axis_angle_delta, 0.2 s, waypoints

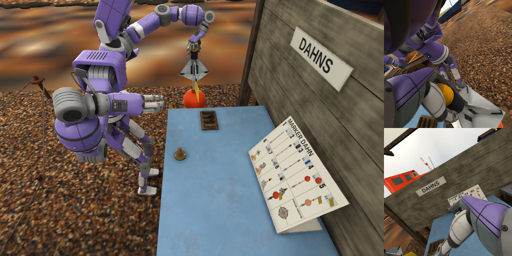R 263 -403 1289, 27 84 -47, 95 -31 0, 96, tips 15 -12 123, 21 106 124, 4 106 125, -13 107 122. L 460 355 1116, 0 0 -100, 86 51 0, 57, tips 15 -11 124, 24 -83 126, 6 -83 125, -10 -40 65. Base. Camera 408 -927 1658, 1 71 -71, 100 -3 -2

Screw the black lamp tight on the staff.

right position: 0.0 0.1 0.1; rotation: -0.49 -0.87 -0.03 0.3; thumb: 0.0 0.0 0.0; index: 0.0 0.0 0.0; ring: 0.0 0.0 0.0
left position: 0.0 0.1 0.0; rotation: 0.00 0.00 1.00 48.5; gripper: 5.7; thumb: 0.0 -0.1 0.0; index: 0.0 0.0 0.0; middle: 0.0 -0.1 0.0; ring: 0.0 0.0 0.1
base: 0.0 0.0 0.0
